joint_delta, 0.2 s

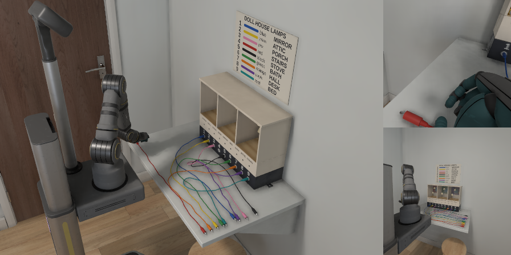R joints -52 32 3 136 25 -38 39, 320 330 34, 1 55 -83, 100 -1 0, 8, tips 15 25 90, 15 54 91, 6 36 62. Torso joints 557. Base. Camera -234 -1272 1189, 40 74 -54, 88 -47 0

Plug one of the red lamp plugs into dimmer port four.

R501505507502488492508499t500500500i500500500m500500500 B500500500
